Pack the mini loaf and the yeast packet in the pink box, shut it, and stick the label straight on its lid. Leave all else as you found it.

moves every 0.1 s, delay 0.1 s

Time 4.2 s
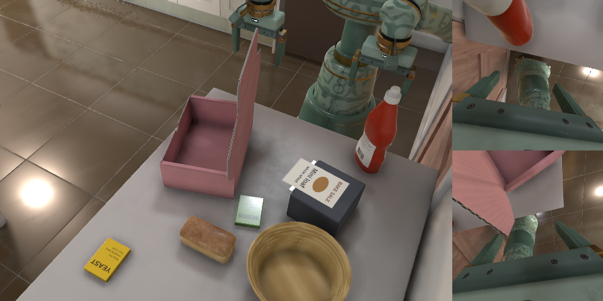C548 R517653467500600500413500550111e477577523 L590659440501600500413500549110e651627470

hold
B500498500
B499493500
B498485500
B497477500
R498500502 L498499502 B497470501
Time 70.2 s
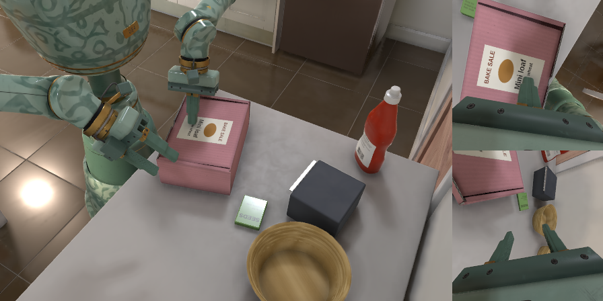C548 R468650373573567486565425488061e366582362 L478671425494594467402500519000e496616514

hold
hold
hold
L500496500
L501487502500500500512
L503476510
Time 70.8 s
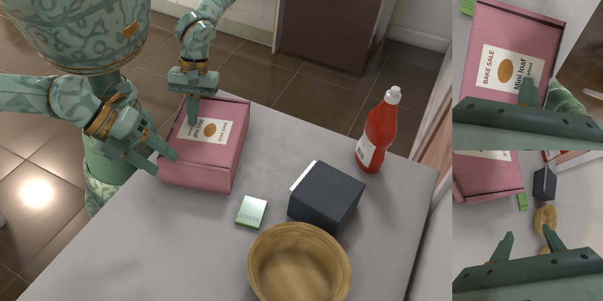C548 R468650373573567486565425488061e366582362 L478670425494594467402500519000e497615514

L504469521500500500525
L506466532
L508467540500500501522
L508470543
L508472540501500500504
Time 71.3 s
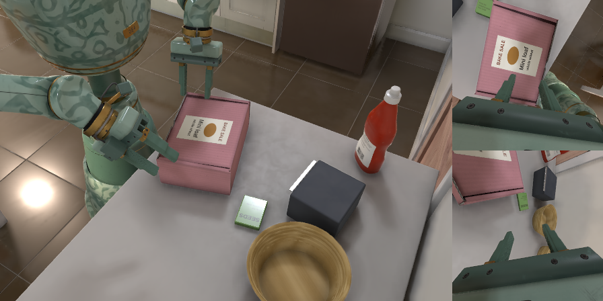C548 R468650373573566486565425488061e366582362 L481656437494594466402500519057e505610525

L506480529501500500500
L503488516
L501495507
hold
hold
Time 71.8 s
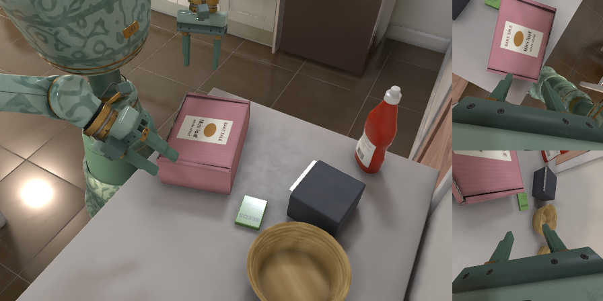C548 R468650373573567486565425488061e366582362 L483647450494594466402500518061e510604536

hold
hold
hold
hold
hold
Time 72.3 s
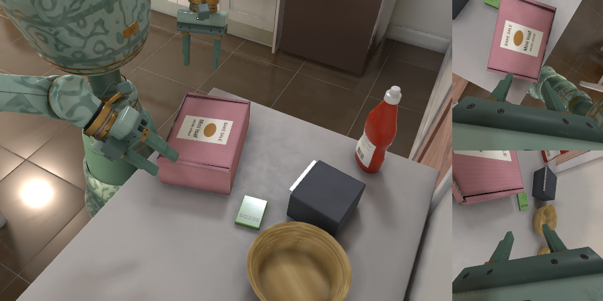C548 R468650373573567486565425488061e366582362 L483647450494594467402500519061e510604536

hold
hold
hold
hold
hold
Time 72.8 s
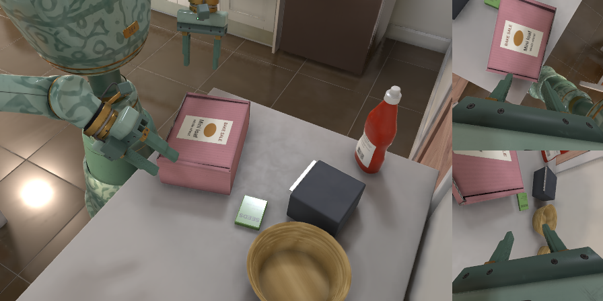C548 R468650373573567486565425488061e366582362 L483647450494594467402500519061e510604536

done
